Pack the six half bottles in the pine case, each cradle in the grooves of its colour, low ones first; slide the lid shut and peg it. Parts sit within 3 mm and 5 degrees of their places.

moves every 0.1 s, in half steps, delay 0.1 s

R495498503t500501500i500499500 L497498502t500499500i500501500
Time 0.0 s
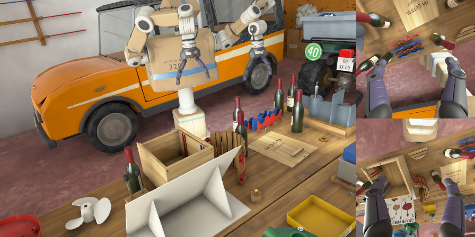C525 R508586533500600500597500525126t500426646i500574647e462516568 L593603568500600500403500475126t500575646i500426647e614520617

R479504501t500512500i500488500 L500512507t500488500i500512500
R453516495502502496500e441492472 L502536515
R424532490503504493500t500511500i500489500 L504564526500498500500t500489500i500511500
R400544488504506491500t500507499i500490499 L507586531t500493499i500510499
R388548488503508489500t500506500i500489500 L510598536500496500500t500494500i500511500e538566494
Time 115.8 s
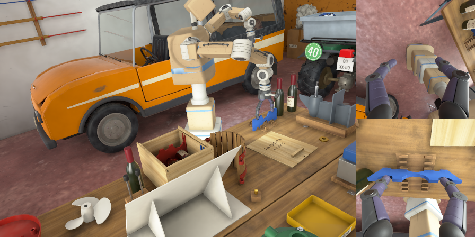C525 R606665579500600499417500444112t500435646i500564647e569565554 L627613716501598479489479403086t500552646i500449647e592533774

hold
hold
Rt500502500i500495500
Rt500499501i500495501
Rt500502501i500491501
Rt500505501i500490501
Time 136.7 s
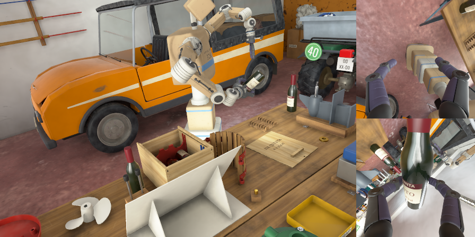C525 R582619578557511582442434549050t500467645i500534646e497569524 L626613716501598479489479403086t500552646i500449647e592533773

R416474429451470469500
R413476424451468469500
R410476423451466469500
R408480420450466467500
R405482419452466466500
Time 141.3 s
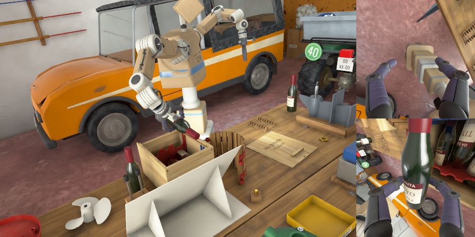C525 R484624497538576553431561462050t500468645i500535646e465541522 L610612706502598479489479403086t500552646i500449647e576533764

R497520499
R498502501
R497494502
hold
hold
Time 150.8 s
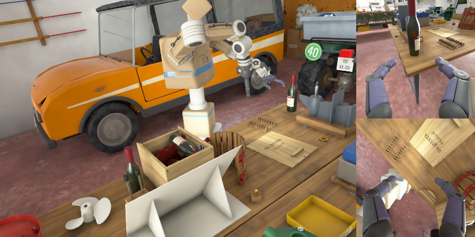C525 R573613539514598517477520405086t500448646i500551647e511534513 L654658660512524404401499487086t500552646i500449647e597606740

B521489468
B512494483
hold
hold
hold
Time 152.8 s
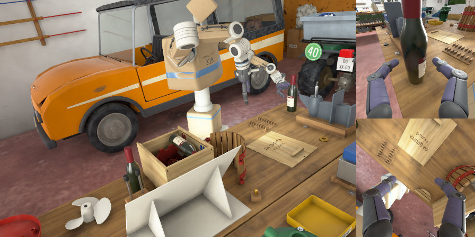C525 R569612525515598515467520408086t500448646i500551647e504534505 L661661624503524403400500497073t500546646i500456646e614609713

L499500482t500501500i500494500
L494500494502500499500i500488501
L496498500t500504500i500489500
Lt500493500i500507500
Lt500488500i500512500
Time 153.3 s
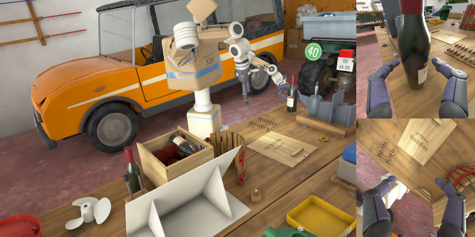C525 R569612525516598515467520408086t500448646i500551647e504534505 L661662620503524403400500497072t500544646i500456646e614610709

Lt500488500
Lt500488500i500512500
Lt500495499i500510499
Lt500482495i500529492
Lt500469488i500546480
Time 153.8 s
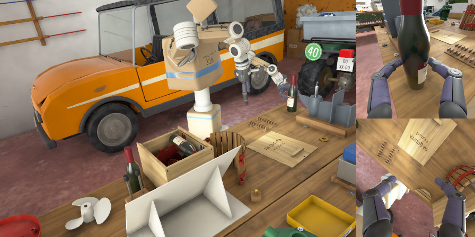C525 R569612525516598515467520408086t500448646i500551647e504534505 L661662620503524403400500497054t500534647i500464647e615610709

Lt500466487i500549477
Lt500464486i500551476
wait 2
L499474503
L497452502499500498500
L482434497495504487500
L459430494492508475500
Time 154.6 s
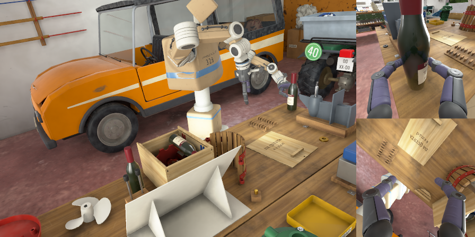C525 R569612525515598516467520408086t500448646i500551647e504534505 L661658620503525403400501497051t500533646i500466646e614609713

L439424488488514461500
L425424480485520448500
L421428473482524443500e497488523
L424434471482524443500
L429440470482524446500
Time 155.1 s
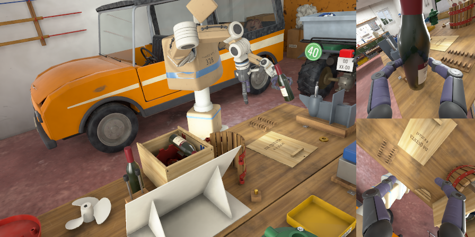C525 R569612525515598515467520408086t500448646i500551647e504534505 L645639615497515401408539509051t500533646i500466646e610607725

L432442468481526444500
L438448470481524444500
L440450470481524444500
L445454470481526444500
L448456468481526444500
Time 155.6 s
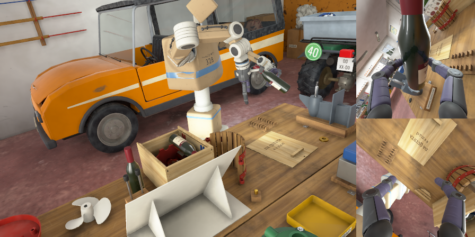C525 R569612525515598515467520408086t500448646i500551647e504534505 L627625607480505402444582515050t500533646i500466646e613605724

L453460468479526445500
L455464468480524447500
L461468470480524447500
L461470470480526447500
L465474469480526447500
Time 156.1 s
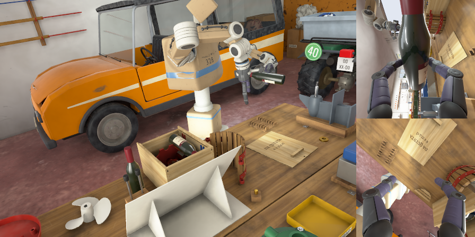C525 R569612525515598515467520408086t500448646i500551647e504533505 L614616597458503409496600505050t500533646i500466646e620601714

L468474470480526447500e533460445
L471476471480526447500e532454444
L472480473478526448500e526454442
L474482472477528446500
L477484474478528448500
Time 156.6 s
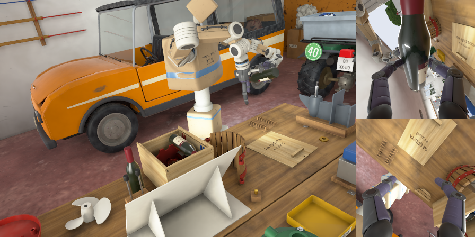C525 R569612525515598515467520408086t500448646i500551647e504534505 L606611589440513421544588481050t500533646i500466646e627590700

L480486475478526448500
L481488476478526448500
L481490476476528449500
L484492477477528451500
L487494478476528449500
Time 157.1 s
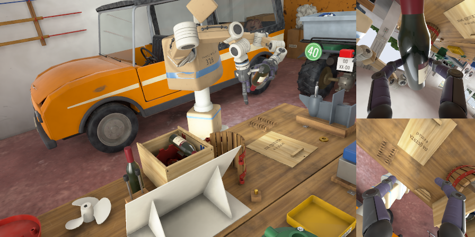C525 R569612525515598515467520408086t500448646i500551647e504534505 L600610581431530434570551450050t500533646i500466646e631576685

L488496479476528449500
L489498481477528451500
L490500483476528449500
L491502485476528449500
L493504485476530449500
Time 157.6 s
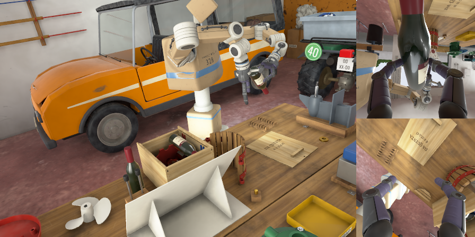C525 R569612525516598515467520408086t500448646i500551647e504534505 L597611575434550444566504425050t500533646i500466646e629562672

L495508487476532452500
L495510487476532452500
L496514489475530450500
L497516490476530452500
L498520492478530455500
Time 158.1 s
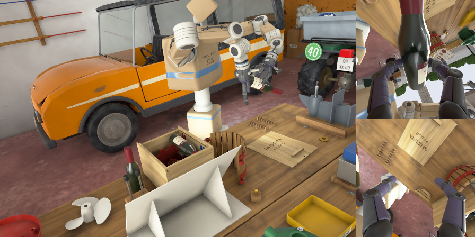C525 R569612525516598516467520408086t500448646i500551647e504534505 L596616570446567449532460414050t500533646i500466647e624552663

L499522494480528458500
L499518498483522468500
L498514501488516477500
L499504503493508488500
hold
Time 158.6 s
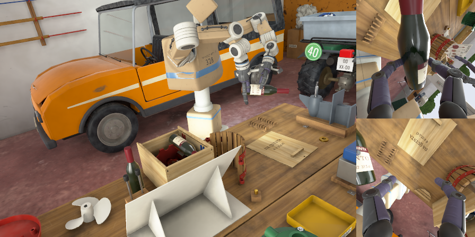C525 R569612525516598516467520408086t500448646i500551647e504533505 L596623568459575448495442419050t500533646i500466647e621548659

L500494504
L500494504500498500500
hold
hold
hold
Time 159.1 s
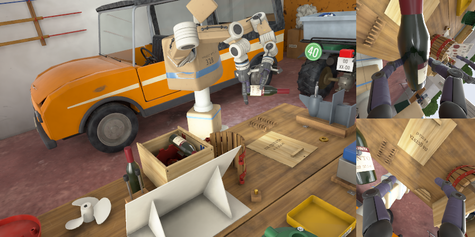C525 R569612525516598516467520408086t500448646i500551647e504534505 L596623568460575448494441420050t500533646i500466647e621548659

hold
hold
L500494507
hold
hold
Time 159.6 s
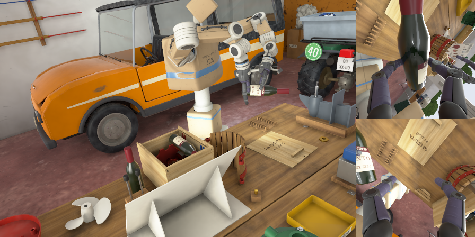C525 R569612525516598516467520408086t500448646i500551647e504534505 L596623568460575448494441419050t500533646i500465647e621548659

hold
B500498497
B500492490
B500485479
B499477467
B498469456
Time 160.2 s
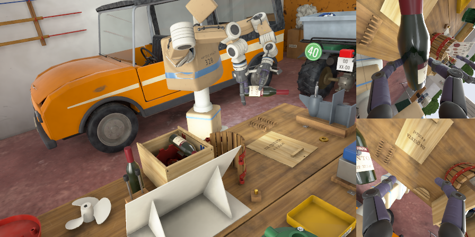C525 R564612521516598515464520409086t500448646i500551647e498534503 L593623564458575449491441420050t500532646i500465647e620548653

B498462448
B497456438
B497452432
B496448426
B496445424
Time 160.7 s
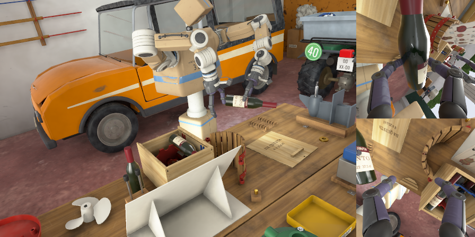C525 R527612497519598511446520418086t500448646i500551647e459534493 L564623532448575459475441423050t500532646i500465647e610548614

B495444422
L500494504 B495445422
B496446424
B496449429
B496453435
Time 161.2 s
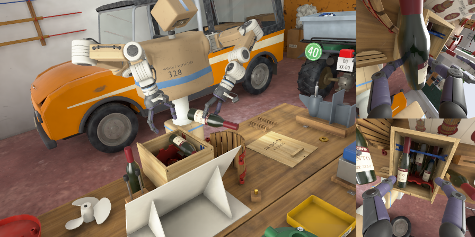C525 R468613477522597505425520437086t500448646i500551647e402534493 L513623500439575476453441434050t500532646i500465647e582548566

B497458441
B498464449
B499471460
L505494504498500501500 B499479471
B499487481
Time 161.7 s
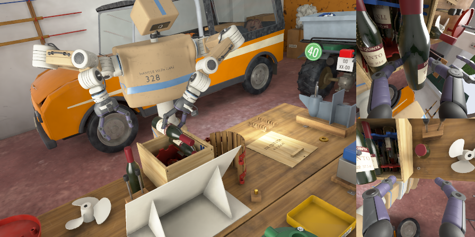C525 R423613474522597501413520454086t500448646i500551647e363533503 L473623487435575489441441445050t500532646i500465647e554548537

L505494504
hold
hold
hold
hold
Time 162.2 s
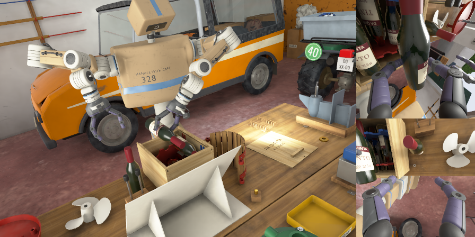C525 R418612475522598500412520457086t500448646i500551647e358533506 L468623486434575491439441447050t500532646i500465647e549548533

hold
hold
hold
L492512498492508498500
L481530492485514495500
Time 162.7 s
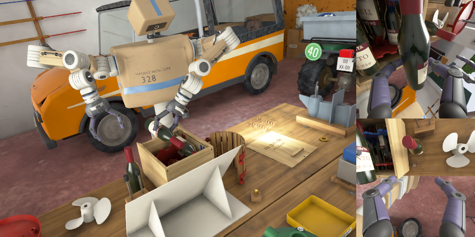C525 R417612475522598500412520457086t500448646i500551647e357533506 L467623486435575491439441447050t500532646i500465647e549548533

L481532492485512495500
L491528496
L497538499497502499500
L499548503
L497552499
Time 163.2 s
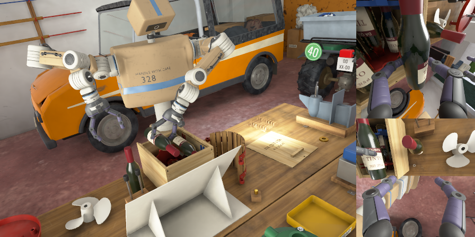C525 R417612475522598500412520457086t500448646i500551647e357533506 L463634484436577490433439458050t500532646i500465647e543554531

L497550499
L493542500
L492532498
L493524500
L497518499
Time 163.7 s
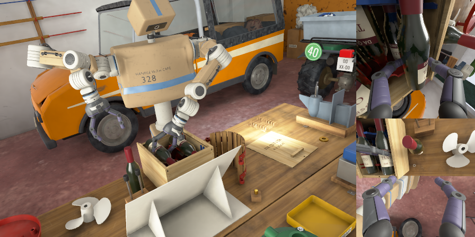C525 R417612475522598500412520457086t500448646i500551647e357533506 L461648483436576490433439458050t500532646i500465647e538565529

L498516501
L501514502
hold
Lt500466487i500551475
hold
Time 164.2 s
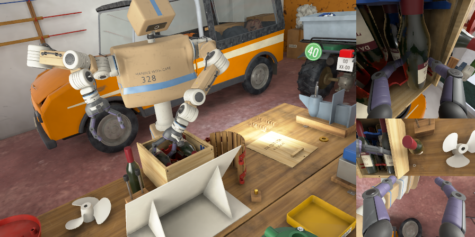C525 R417612475522598500412520457086t500448646i500551647e357533506 L460653482436576490433439458050t500532646i500465647e536569529

hold
L503500505t500482495i500529491
L505500504t500499500i500500501
Lt500502500i500498500
Lt500503500i500495500
Lt500503500i500495500
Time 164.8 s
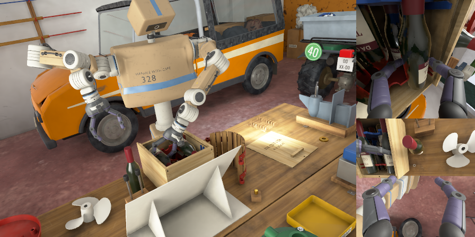C525 R417612475522598500412520457086t500448646i500551647e357533506 L460653482436576490433439458055t500536646i500464647e536569529

Li500497500
hold
hold
hold
R498496508506514499500 L510480505
R498494515514530496500 L519462508497500499500
